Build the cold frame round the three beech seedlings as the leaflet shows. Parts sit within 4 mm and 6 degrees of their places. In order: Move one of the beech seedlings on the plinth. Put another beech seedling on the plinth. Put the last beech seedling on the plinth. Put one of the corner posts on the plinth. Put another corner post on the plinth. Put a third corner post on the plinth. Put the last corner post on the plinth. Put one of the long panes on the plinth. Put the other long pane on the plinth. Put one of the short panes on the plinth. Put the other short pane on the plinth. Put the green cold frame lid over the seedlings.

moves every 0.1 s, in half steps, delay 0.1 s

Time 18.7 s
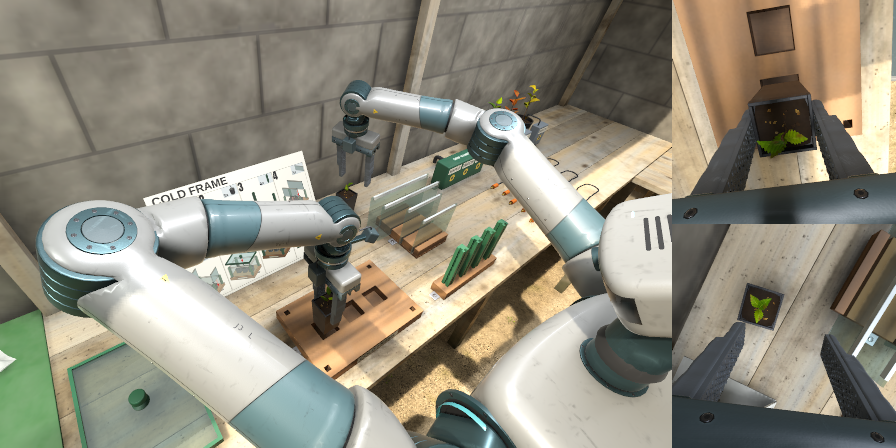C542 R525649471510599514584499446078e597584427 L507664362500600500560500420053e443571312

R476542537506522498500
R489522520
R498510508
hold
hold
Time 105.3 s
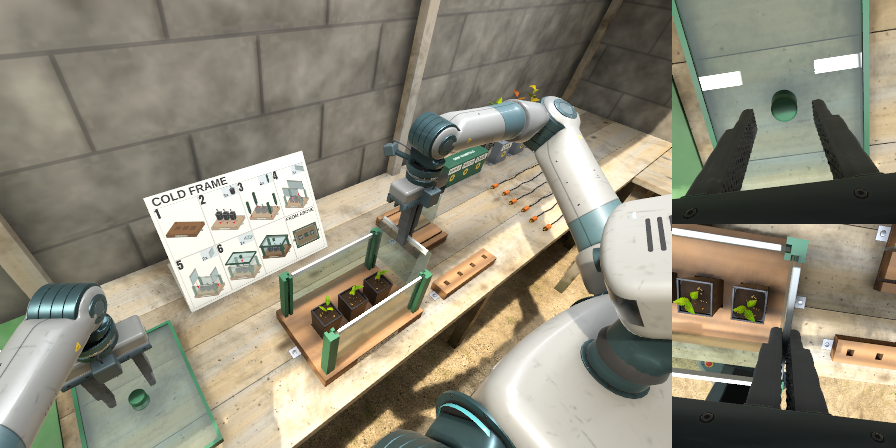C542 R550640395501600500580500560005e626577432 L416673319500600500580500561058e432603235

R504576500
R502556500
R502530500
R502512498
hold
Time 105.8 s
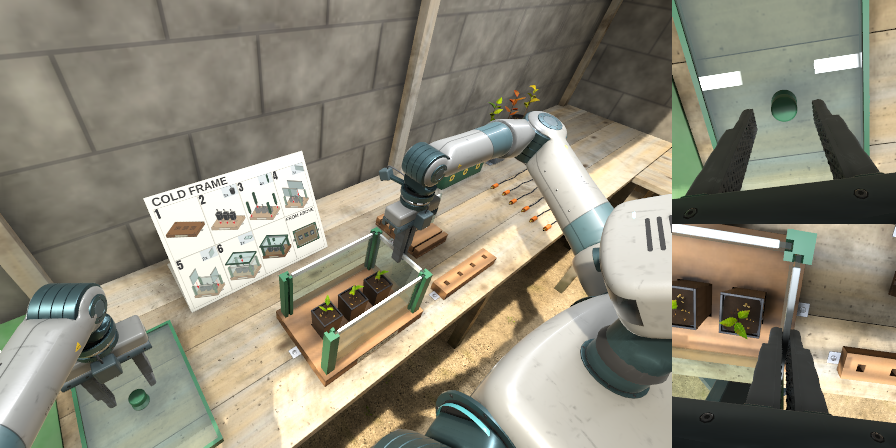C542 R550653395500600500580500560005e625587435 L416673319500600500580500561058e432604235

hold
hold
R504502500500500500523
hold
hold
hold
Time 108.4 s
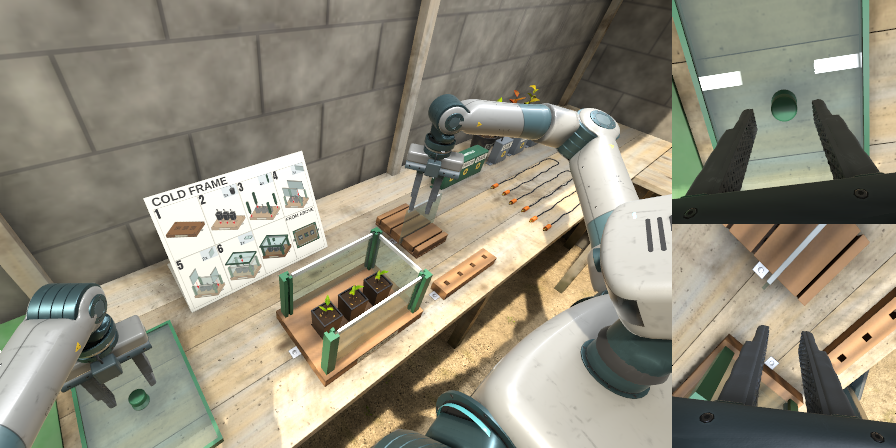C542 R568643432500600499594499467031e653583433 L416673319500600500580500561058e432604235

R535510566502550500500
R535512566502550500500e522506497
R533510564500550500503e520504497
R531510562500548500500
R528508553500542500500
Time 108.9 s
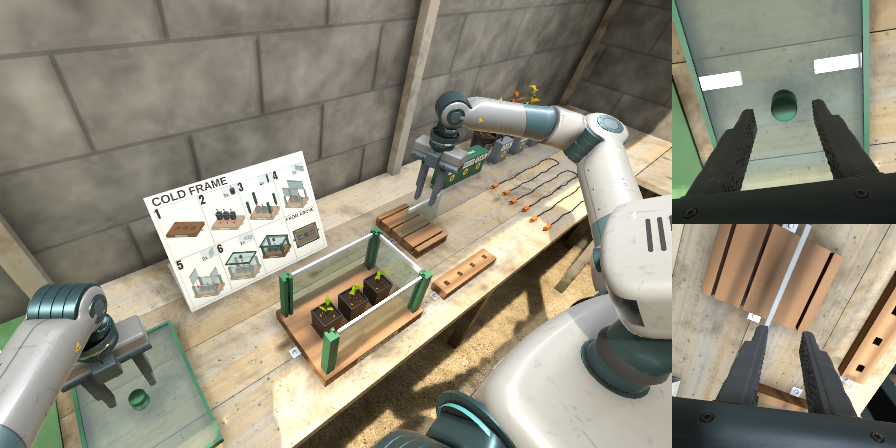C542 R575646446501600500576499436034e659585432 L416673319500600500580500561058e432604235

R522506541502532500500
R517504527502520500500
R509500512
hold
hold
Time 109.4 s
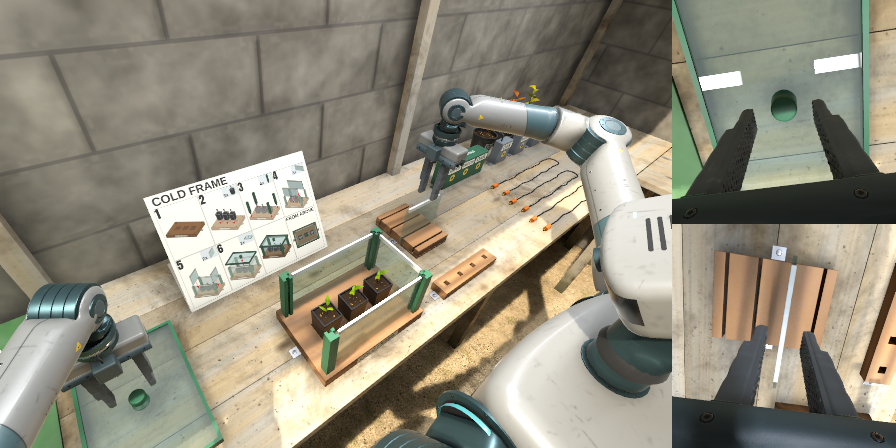C542 R579647454500600500560499420034e661586432 L416673319500600500580500561058e432604235

hold
R502512498
R502528498
R502550498
R502562500
R502558500
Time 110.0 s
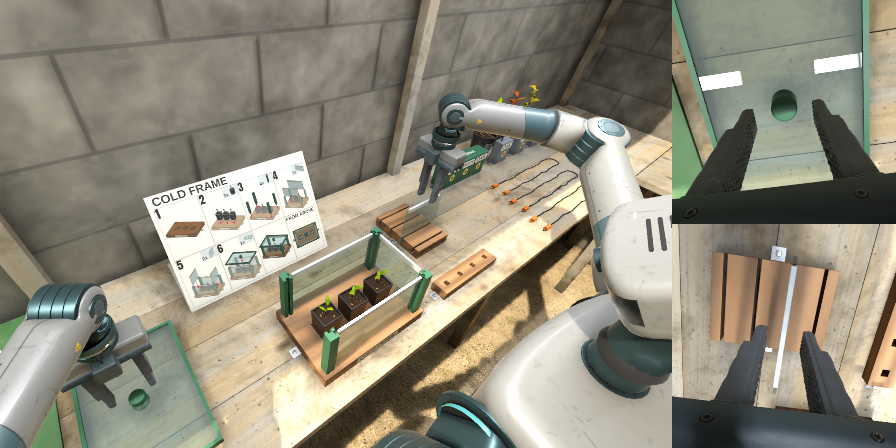C542 R579651454501600500560500420034e661587433 L416673319500600500580500561058e432604235

R502544500
R502524498
R504510498
hold
R502500498500500500466
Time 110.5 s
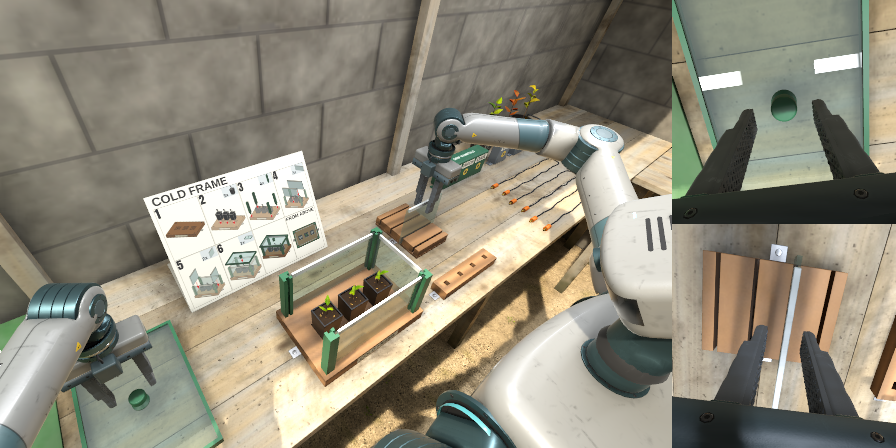C542 R579660454501600500560500420034e661592433 L416673319500600500580500561058e432604235

hold
hold
R502498500
hold
hold
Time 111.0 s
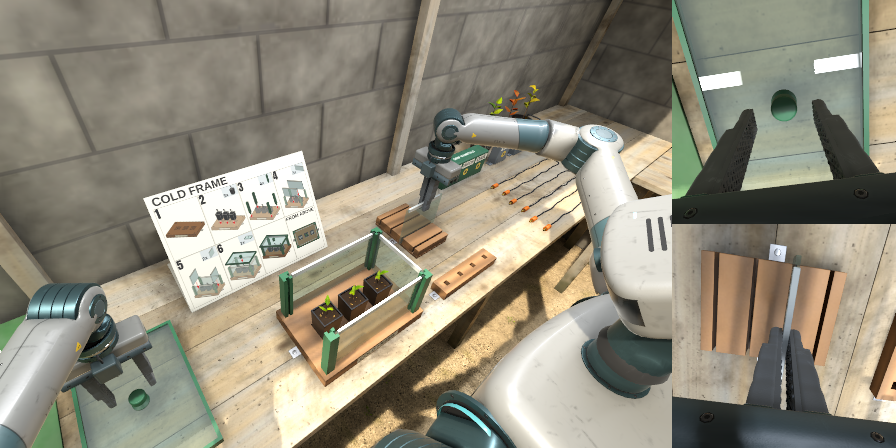C542 R579660454501600500560499420005e661592433 L416673319500600500580500561058e432604235

hold
R502478500
R502454500e496476496
R502416498e496458492
R500388496502498502500e490446490
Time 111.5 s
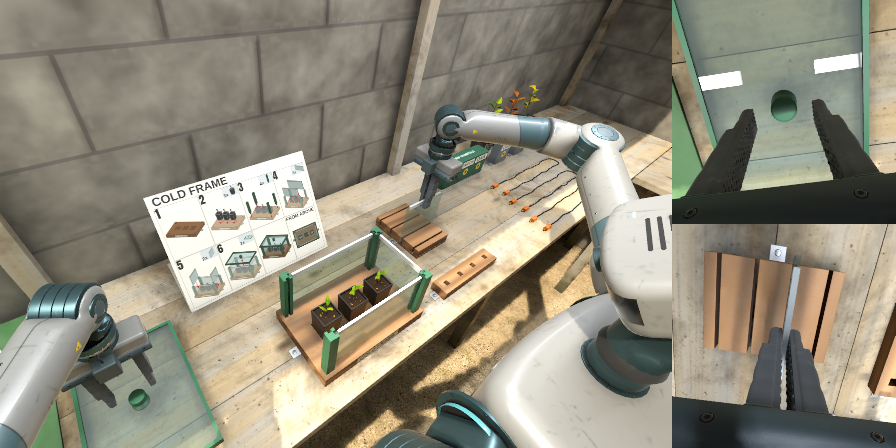C542 R579657454501600499560499420006e661591433 L416673319500600500580500561058e432604235

R491368486502494502500e483438487
R481362473500488500500
R466370454500480500500
R451382438500472500500
R438402419500464500500
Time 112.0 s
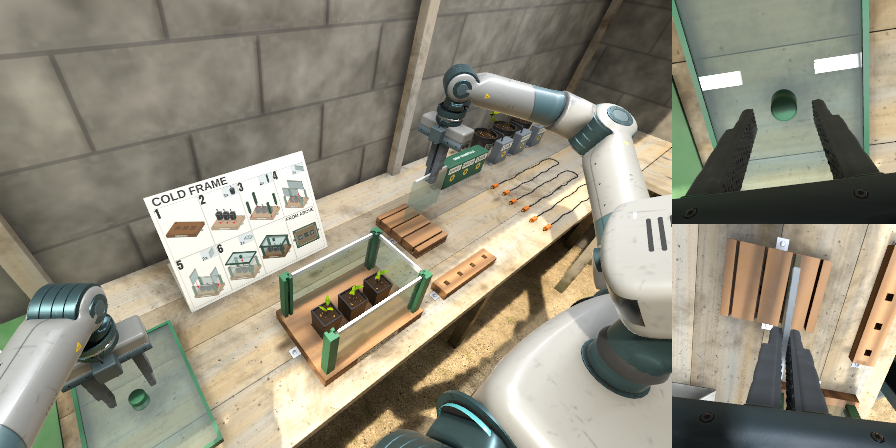C542 R575630450500600500566500425005e658578431 L416673319500600500580500561058e432604235

R428420407500460500500
R423434398500456500500e420452490
R417442396500454500500e415452486
R415448392500452500500
R415456392498452500500
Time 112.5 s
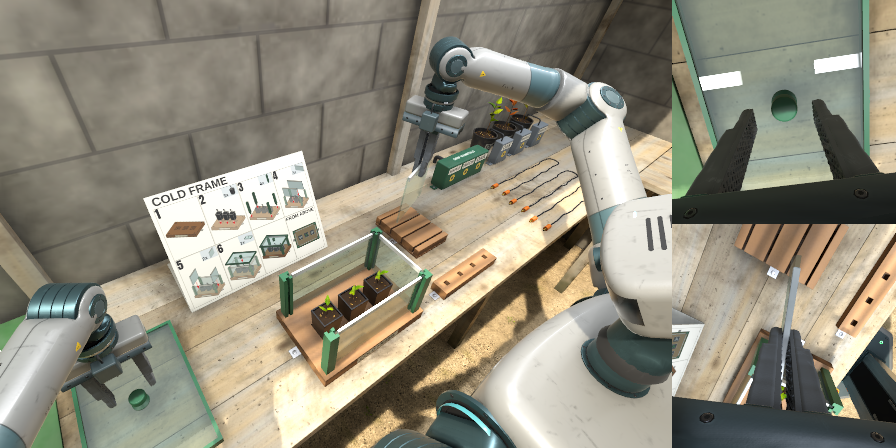C542 R558614430500600501586500448005e643567428 L416673319500600500580500561058e432603235

R415462390498452500500
R415466390498452500500e399472477
R413472390500450502500e397472473
R413478388500450502500e393476469
R411484388500450502500e389484467
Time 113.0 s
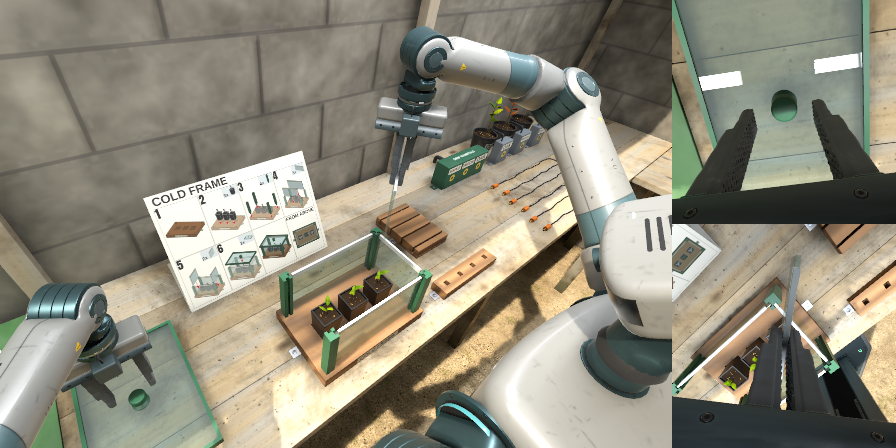C542 R540607408501600500598499482005e623560424 L416673319500600500580500561058e432604235

R413490388500450500500e386490463
R411496388500450500500e386494457
R413504388500450500500e386498453
R411508386498450502500e386504449
R413514388498450502500
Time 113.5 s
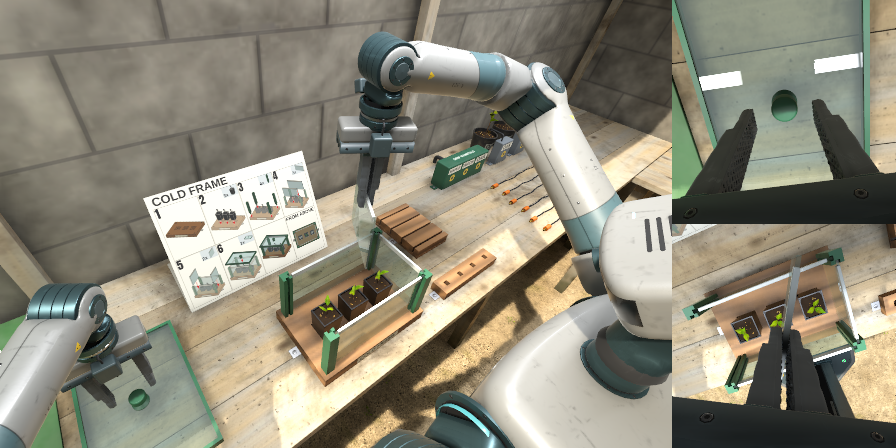C542 R520606384501600501598499518005e600557416 L416673319500600500580500561058e432604235

R413516388500450502500
R413520390500452502500
R417524394500454500500
R426528404500458500500
R449534432500470502500
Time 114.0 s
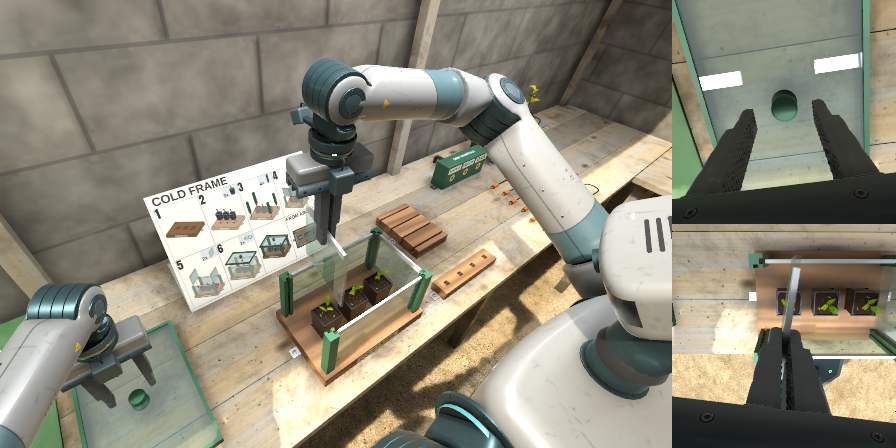C542 R501610361501600500586499551005e576559403 L416673319500600500580500561058e432604235

R472536461500482502500
R491528484
hold
hold
hold
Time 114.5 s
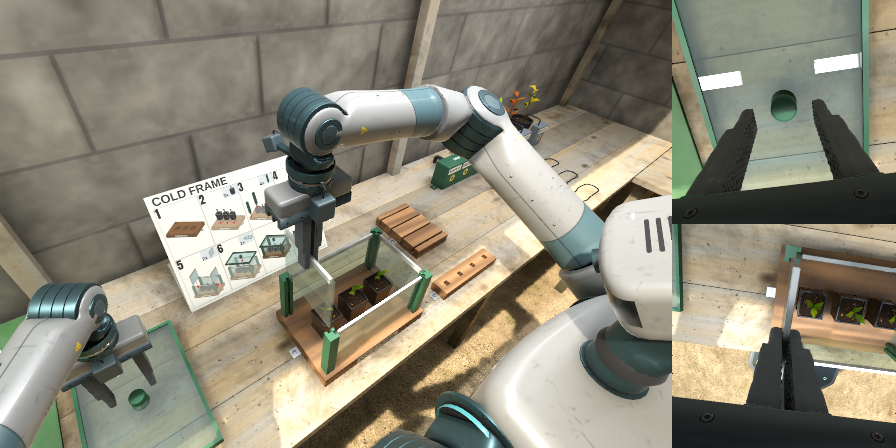C542 R496616355500600500580500560005e568564398 L416673319500600500580500560058e432603235

hold
R506504496500500502500
R508510496e502502504
R508516498e502504506
R506516498
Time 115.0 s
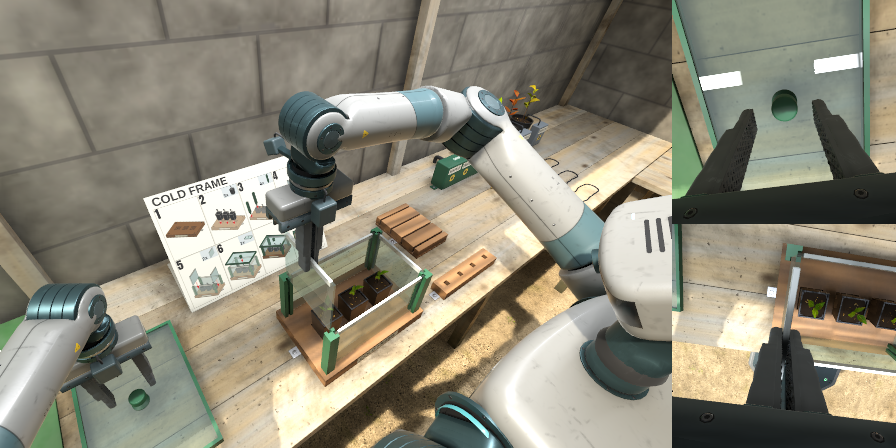C542 R496618354500600500580500560005e568564399 L416673319500600500580500561058e432603235

R504516498
R502514498
hold
hold
hold
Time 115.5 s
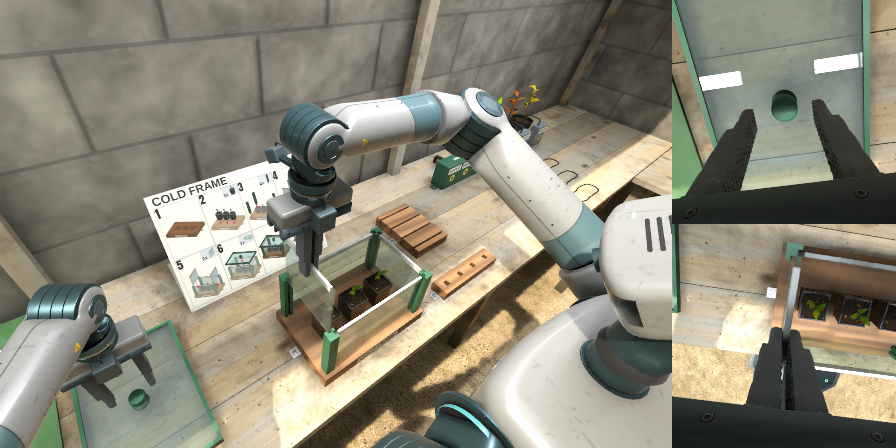C542 R496621354500600500580500560005e568565399 L416673319500600500580500561058e432603235

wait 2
R504514500 L504510498
R504534500 L504524498
R504562500 L504542496
R504582500 L504552498
R502594498 L504548498500500500500
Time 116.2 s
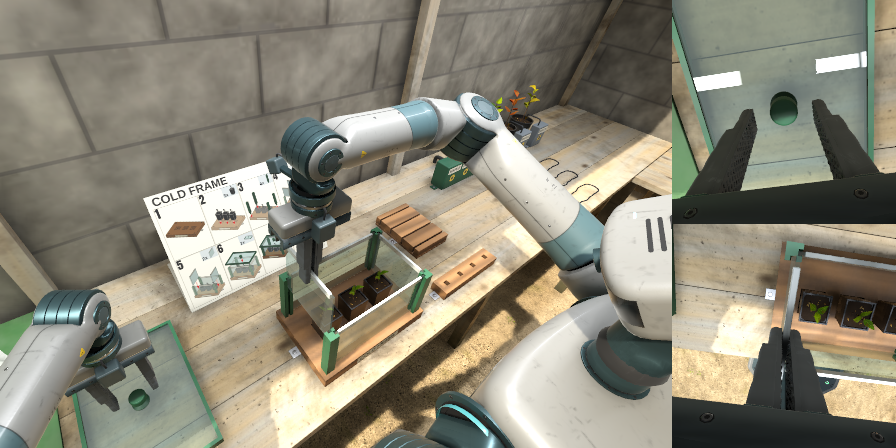C542 R496628354500600500580500560005e567568401 L416678319500600500580500561058e432604235

R504600498 L502538498
R504598498 L502520498
R504594498
R504576498
R504556498e494528506
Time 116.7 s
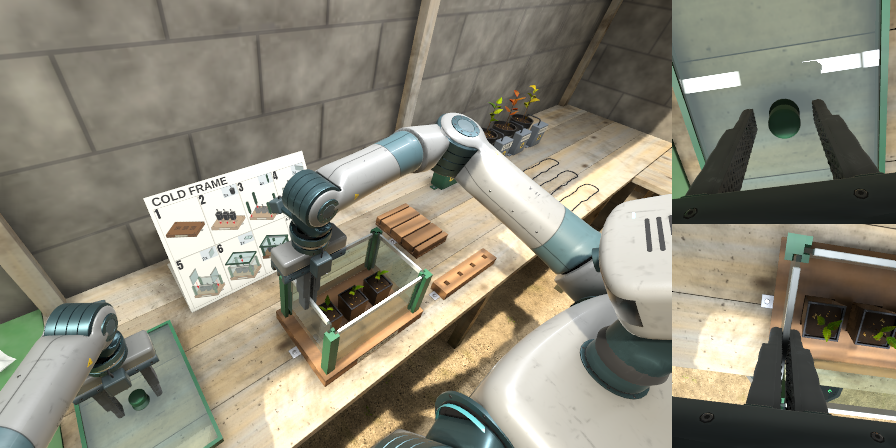C542 R496648354500600500580500560005e565579405 L416685319500600500580500561058e431606236

R504530500
hold
hold
R502500500
R502500500500500500523 L502498500500500500460
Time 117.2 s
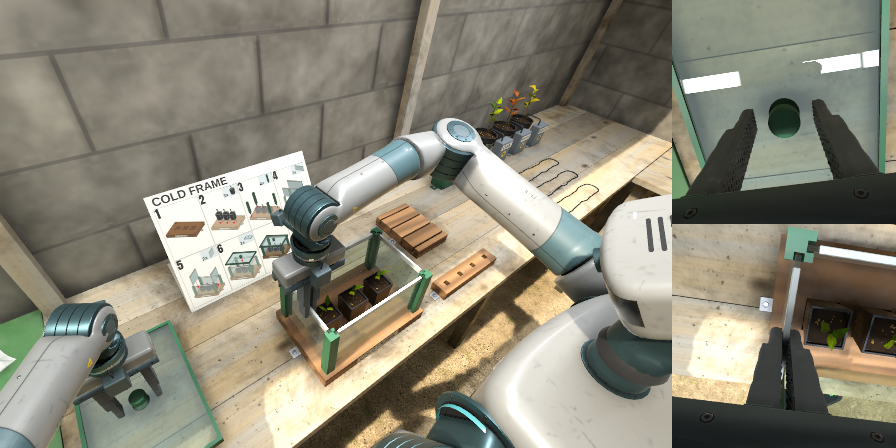C542 R497654354499600500580500560005e565582406 L416684319500600500580500561058e431606236

L502498500500500500460
L504498500500500500460
L504498500500500500490
L504498500500500500490
L504498500500500500490
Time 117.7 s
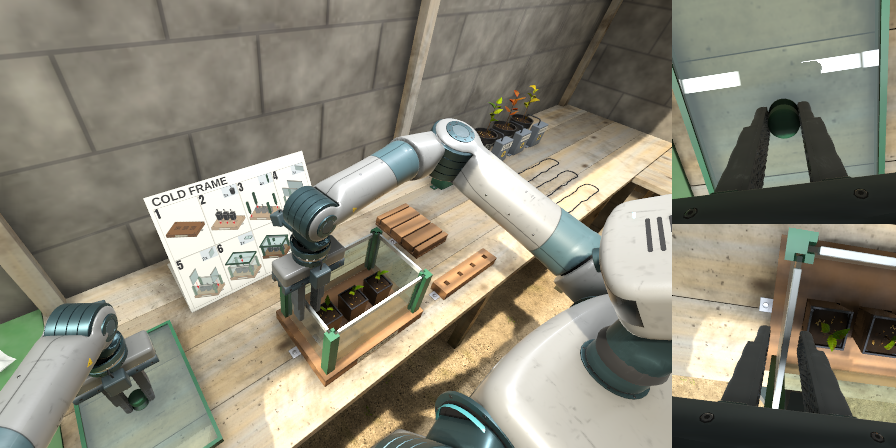C542 R496654354500600500580500560028e565582406 L416685319500600500580500561029e431606236

hold
hold
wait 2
R504480498 L502478500
R504458500 L504456500
R512426505 L506420502500502500500
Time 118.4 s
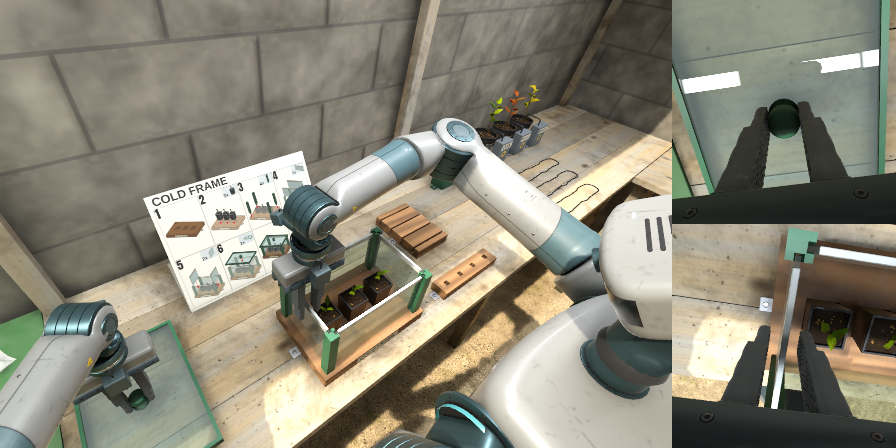C542 R496653354500600500580500560028e565582406 L416684319500600500580500560029e431605236

R525406513500502500500 L514392505500504500500
R552416534500506500500 L529374513500510502500
R579440556500510500500 L547370522500518502500
R599472575500512500500 L567380533500528502500
R608490581500512500500e605496571 L582392544500534500500
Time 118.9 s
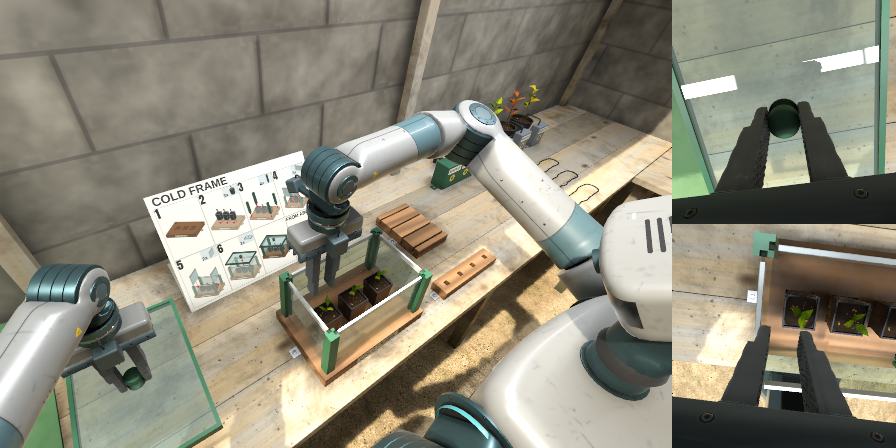C542 R505638360499600500582500557028e573574409 L421662321500600500583500555029e431602237

R612500583500512500500e611502567 L596410549500540500500
R612502581500512498500e615504563 L606422553500542500500
R612502581500512498500e615510557 L612432553500546500500
R612502581500512498500e620512554 L613434557500546498500
R612504581500512498500e622516548 L615442557500546498500
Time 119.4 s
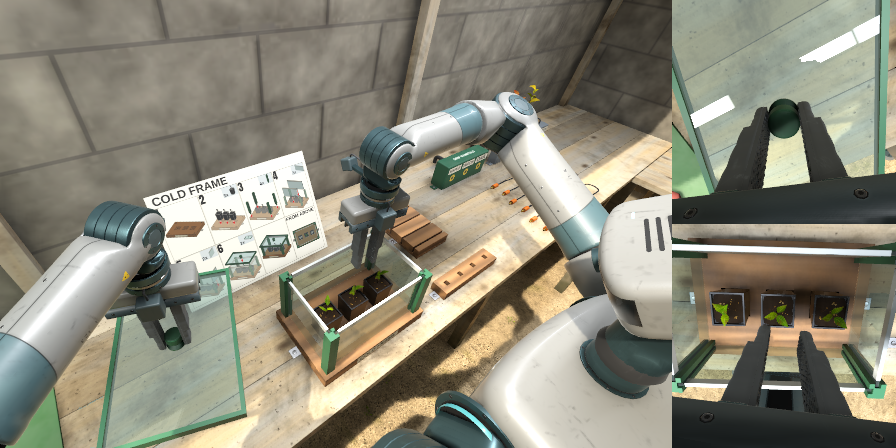C542 R527638378499600500587501550028e597574423 L441645332499600500596501528029e430591247

R612504581500512498500e626518542 L615446559500546498500
R612504581500512498500e629520534 L615452559500548500500
R612504581500514498500 L615456559500548500500
R612504583500514498500 L617464558502548500500e517440597
R610504581500512498500 L617470558502546498500e521444599
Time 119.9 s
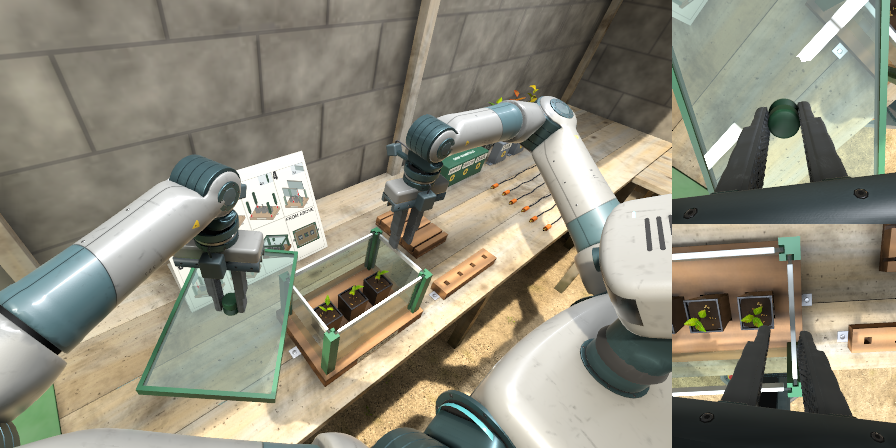C542 R550639395500600500591500542028e624577432 L464635344499600499600501494029e431578265

R610504581500512500500 L615476557500546498500e527446603
R610502581502512500500 L615480557500548498500e531454610
R612504583502514498500 L615488559500548500500e535460614
R610502581500512498500 L615492559500548500500e539466616
R607502577500512498500 L615498559500546500500e543472618
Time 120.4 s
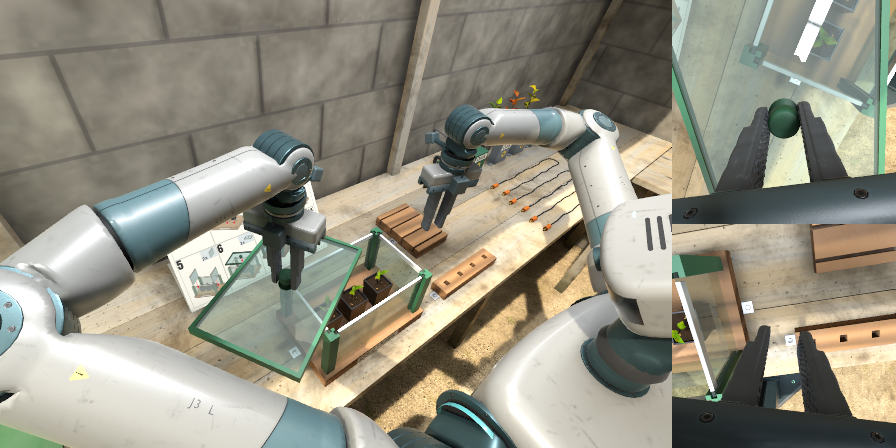C542 R573640413500600500594500533028e653583433 L488631357499600500592500460029e437567286

R597502571500510500500 L613502557500546500500e549478618
R575502556502510498500 L615506557502546498500e553482617
R554502539 L614508555502546498500e557488615
R529500519502504498500 L606512553502544498500e557496609
L594518546500540500500e555500599
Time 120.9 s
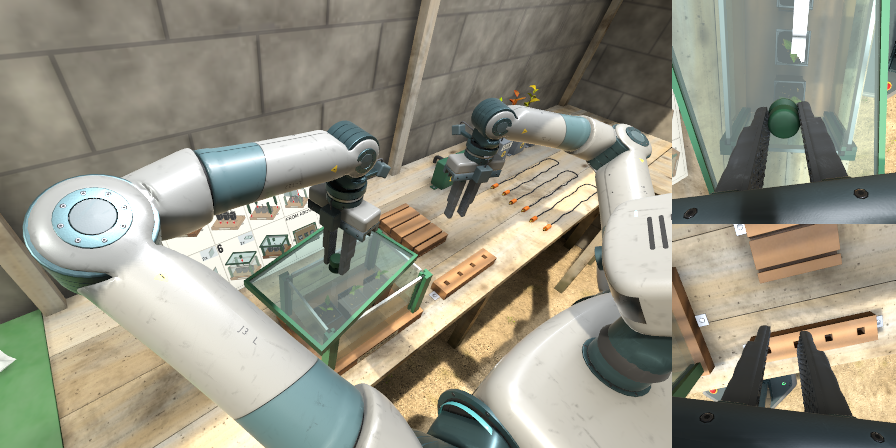C542 R590641426500600500596500527028e673589429 L512633369499600500573500432029e447562311

L567528533500528500500
R500496498 L537530518500516500500
L514524505
hold
hold
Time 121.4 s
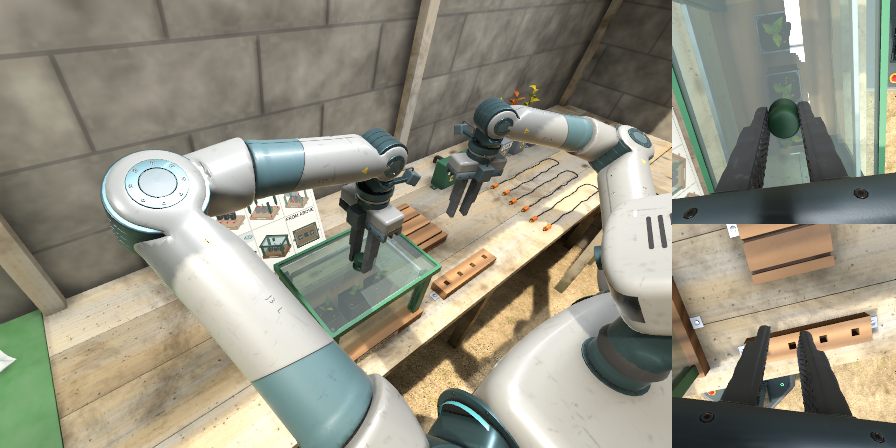C542 R591641426500600500596500526028e674589429 L523638375499600499561500421029e455563325

hold
hold
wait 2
R498498496 L498496496
R496498496 L496496494
hold
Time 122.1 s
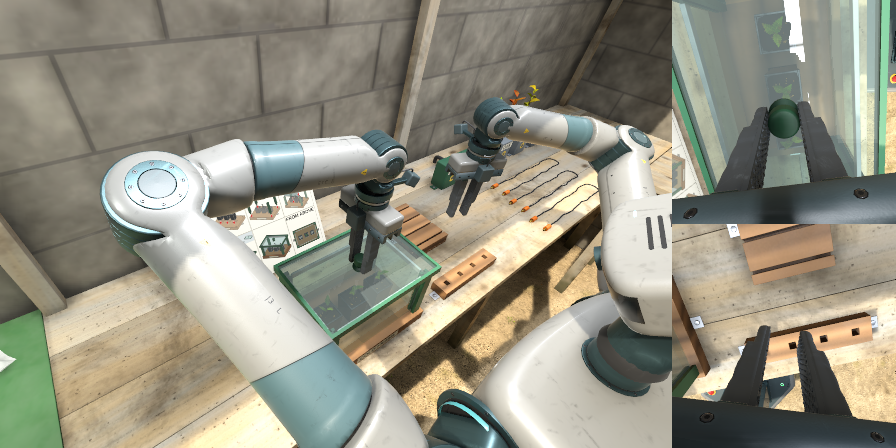C542 R591641426500600500596500526028e674589429 L523639375499600500561500421029e455564326

hold
hold
hold
L502506498
L502514498
L502520498500502498500
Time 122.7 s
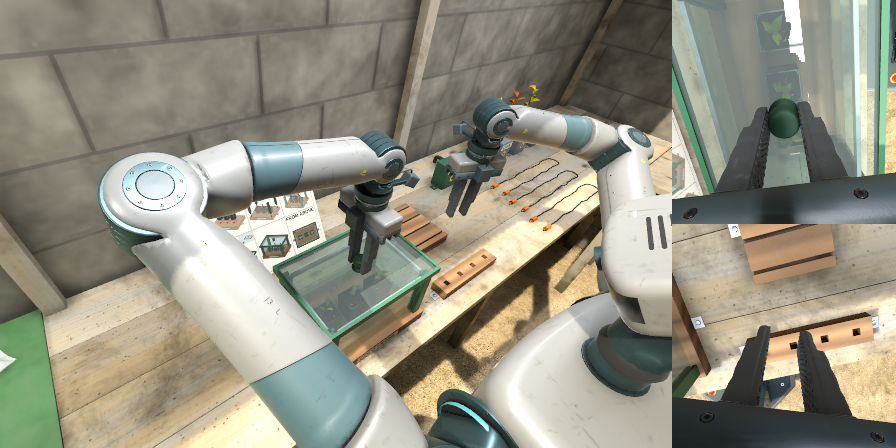C542 R591641426500600500596500526028e674589429 L523639375499600500561500421029e455564325

L500520496
L500518496
L500516496
L500510498
hold
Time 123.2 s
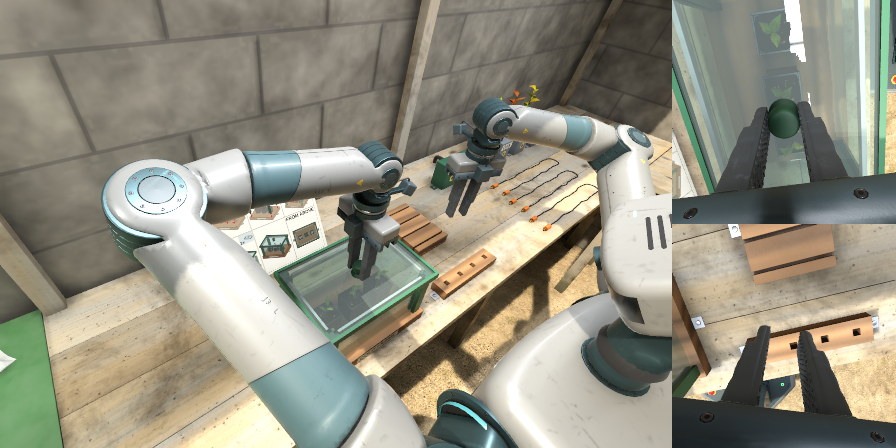C542 R591641426500600500596500526028e674589429 L523644375500600500560500420029e454567327

hold
hold
L500502496500500500523
hold
hold
hold
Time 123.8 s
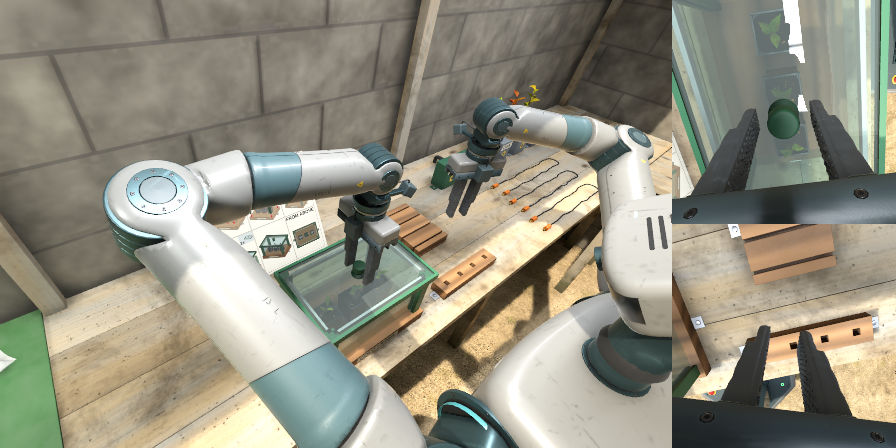C542 R591641426500600500596500526028e674589429 L523645375500600500560500420052e454567327

L498494498
L498478498
L496456496
L489426485e501464470
L475406473
L450404452
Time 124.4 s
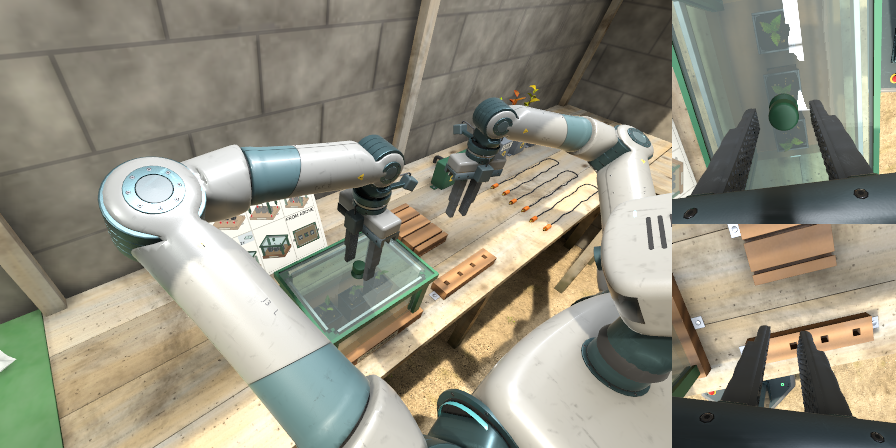C542 R591641426500600500596500526028e674589429 L523641375500600500560500420052e454565325

L427418431
L414434420
L416446420e451502392
L433456437
L452468454500500502500
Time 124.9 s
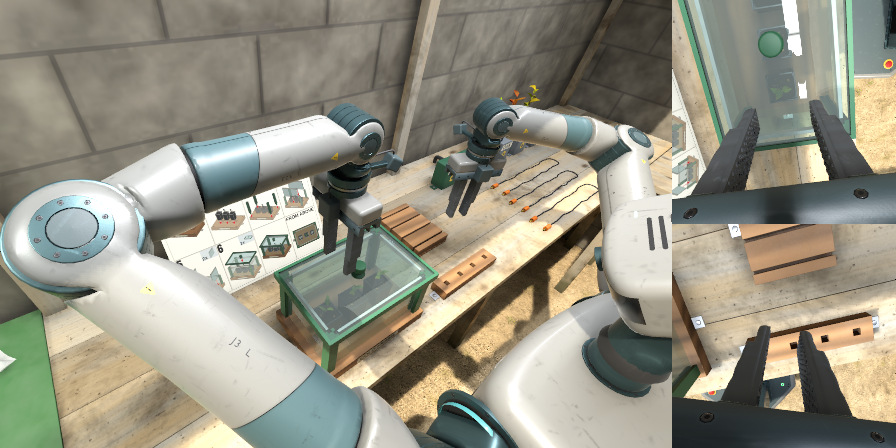C542 R591641426500600500596500526028e674589429 L509622362501600500560500420052e445561305

R502498498 L475482473
hold
hold
L500498498
hold
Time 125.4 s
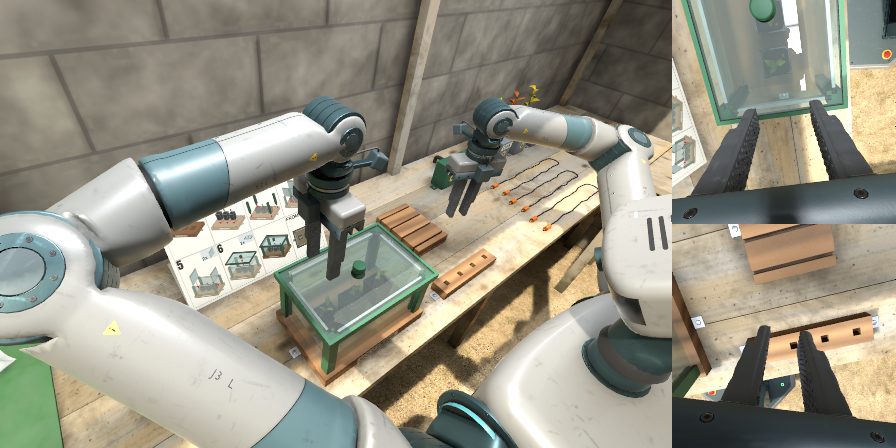C542 R591641426500600500596500526028e674589429 L502619356500600500560500420052e442561297

hold
hold
hold
hold
hold
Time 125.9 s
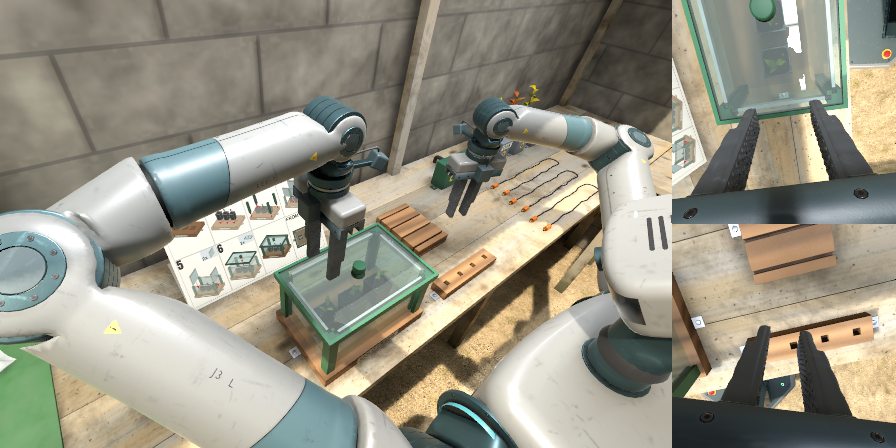C542 R591641426500600500596500526028e674589429 L502619356500600500560500420052e443561297

hold
hold
hold
hold
hold
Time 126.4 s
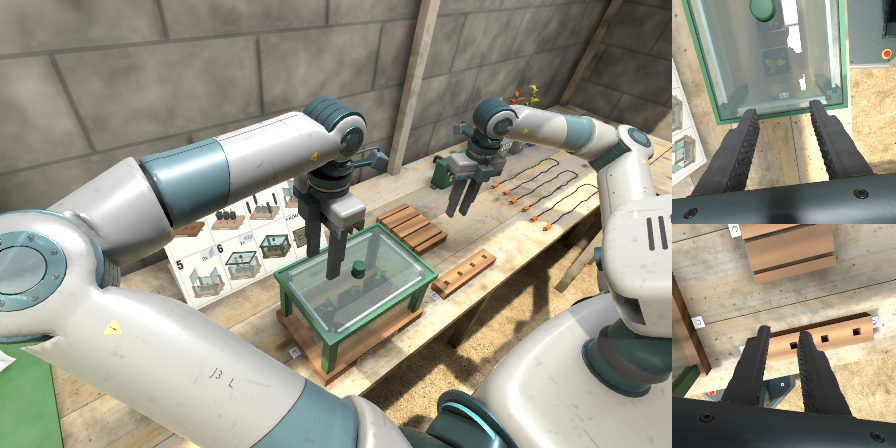C542 R591641426500600500596500526028e674589429 L502619356500600500560500420052e443561297

done
